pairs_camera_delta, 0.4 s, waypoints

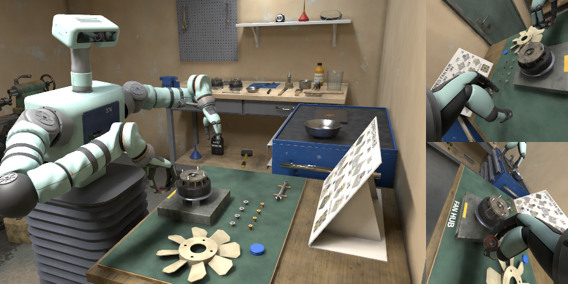R -146 132 1023, 4 95 32, 85 -20 49, 25, tips 12 17 105, 20 55 106, 5 55 105. L 0 -10 1237, 4 94 33, -54 -25 80, 30, tips 13 -10 104, 12 -68 105, 5 -37 62. Base. Camera 583, -4 -95 -32

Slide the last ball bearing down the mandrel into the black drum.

R: position x=+57 y=-64 z=+45 rotation rx=+0.6 ry=+6.0 rz=+1.6 grip=-15 thumb thumb_x=+2 thumb_y=+18 thumb_z=-5 index index_x=-2 index_y=-11 index_z=-3 middle middle_x=+0 middle_y=-8 middle_z=-3 | L: position x=+0 y=+0 z=+1 rotation rx=-0.1 ry=+0.0 rz=+0.0 thumb thumb_x=-1 thumb_y=+0 thumb_z=+0 index index_x=+0 index_y=+0 index_z=+0 middle middle_x=+0 middle_y=+0 middle_z=+0 | base forward=+0 left=+0 turn_left=+0.0
